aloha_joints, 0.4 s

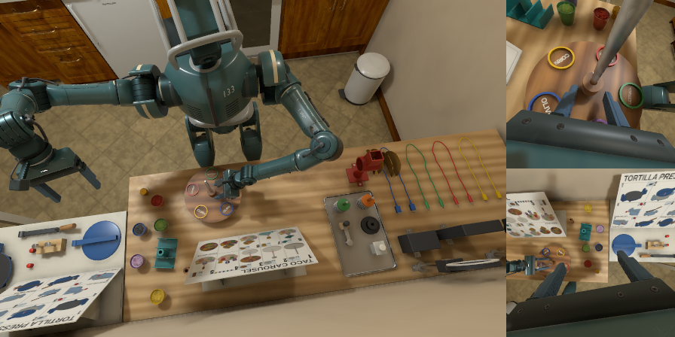R joints 155 67 -117 99 -68 100 18, 411 -365 1280, 35 7 -93, 23 -97 1, 94. L joints 94 24 -127 116 -111 15 10, 336 -46 880, -2 -66 -75, -100 3 0, 48. Torso joints 422. Base. Camera 660 87 1920, -36 3 -93, 12 99 -2
[1.637, 0.419, -2.219, 2.019, -1.945, 0.266, 0.173, 0.43, 2.705, 1.172, -2.036, 1.724, -1.188, 1.746, 0.308, 0.85, 0.422, 0.000, 0.000, 0.000]

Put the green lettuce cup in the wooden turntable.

[1.784, 0.731, -2.198, 2.246, -1.928, 0.441, 0.257, 0.43, 2.532, 1.380, -2.010, 1.998, -1.353, 1.532, 0.327, 0.65, 0.422, 0.000, 0.000, 0.000]
